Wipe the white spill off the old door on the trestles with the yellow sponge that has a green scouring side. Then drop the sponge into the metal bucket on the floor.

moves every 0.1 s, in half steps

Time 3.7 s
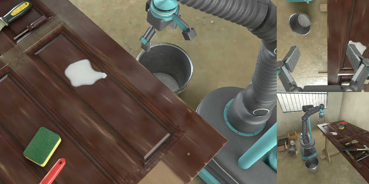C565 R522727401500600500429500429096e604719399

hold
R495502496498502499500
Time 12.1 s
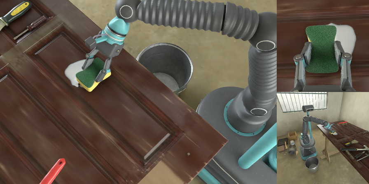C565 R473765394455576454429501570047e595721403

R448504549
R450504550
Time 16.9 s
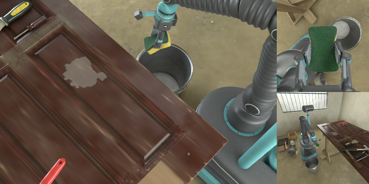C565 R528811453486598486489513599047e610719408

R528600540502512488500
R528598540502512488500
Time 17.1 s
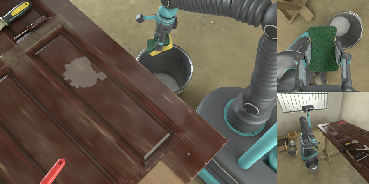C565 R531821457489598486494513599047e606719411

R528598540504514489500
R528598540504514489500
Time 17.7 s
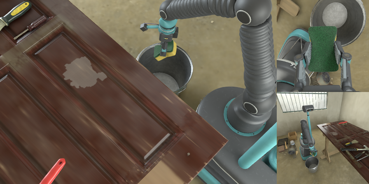C565 R540854470500600490510510599047e591727428

R524596534503510491500
R523596532503508492500
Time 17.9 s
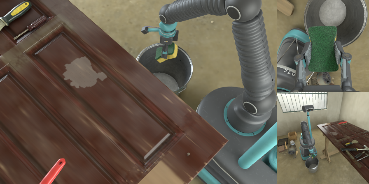C565 R542864473503600491513509599047e586731434

R520596528502508494500
R517594523502506494500
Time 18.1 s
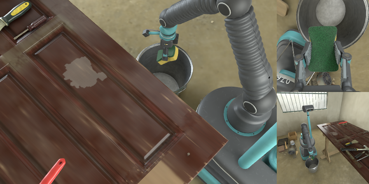C565 R544875476505599491516508598047e581736441

R516592521503504497500
R514590520503502497500
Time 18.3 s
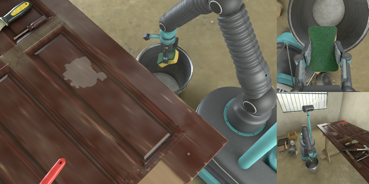C565 R546885479506599492518507598047e577742447

R512590519501502498500
R509588516
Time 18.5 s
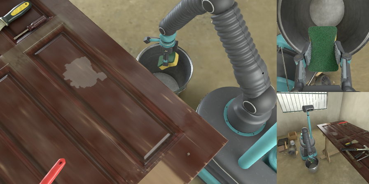C565 R547894481507599491518507598047e573748453

R510586514
R507574511
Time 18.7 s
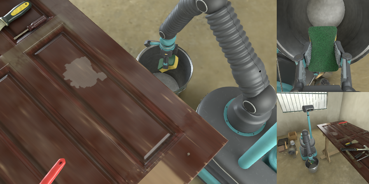C565 R548904482507599491518507598047e569755458

R505554508
R503532503
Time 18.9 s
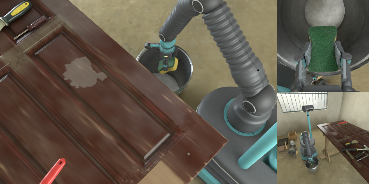C565 R549909483507599491518507598047e567760462

R502514501
hold
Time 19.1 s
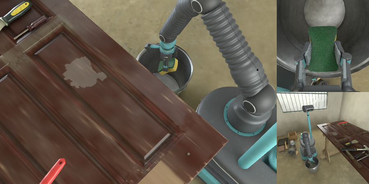C565 R549910483507599492518507598047e567761463

hold
R500498500500500500540
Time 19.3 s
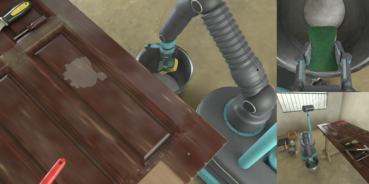C565 R549910483507599492518507598047e567761463

R500498500500500500540
R500500500500500500540
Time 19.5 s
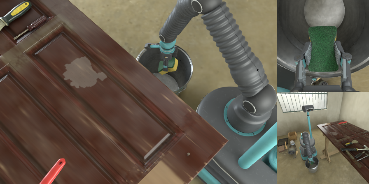C565 R549909483507599492518507598047e567761463

R500500500500500500540
R500500500500500500540
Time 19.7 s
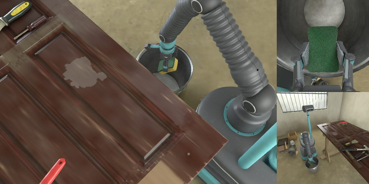C565 R549909483507599492518507598063e567761463

R500498500500500500540
hold
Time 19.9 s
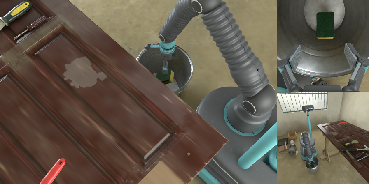C565 R549909483507599492518507598095e567761463

hold
R500498500
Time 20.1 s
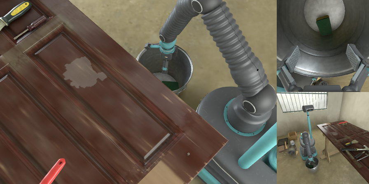C565 R549909483507599492518507598096e567761462

R500488500
R500474500
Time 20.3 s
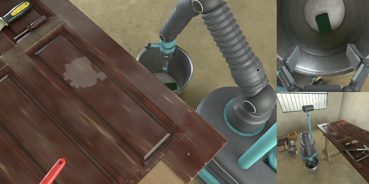C565 R549908483507599492518507598096e567760462

R499452502
R497434501
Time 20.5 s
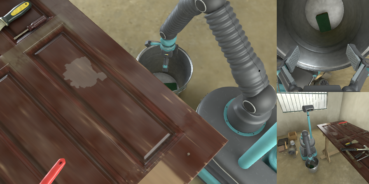C565 R549902483507599492518507598096e569757460

R497418503
R497410503
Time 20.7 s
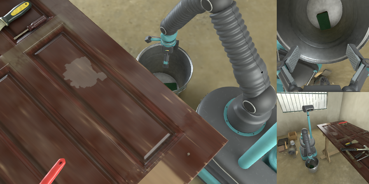C565 R548893483506599492518507598096e572751456

R499414504
R499426502
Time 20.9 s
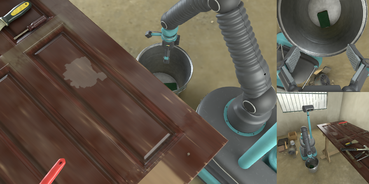C565 R548884484506599492518507598096e576744451

R499446502
R497464501
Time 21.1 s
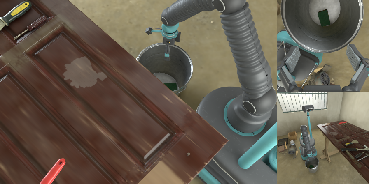C565 R548878484507599492518507598096e579741448

R500482500
R500494500
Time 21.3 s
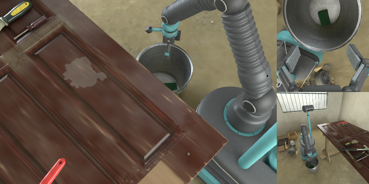C565 R548877484507599492518507598096e580740447

hold
hold
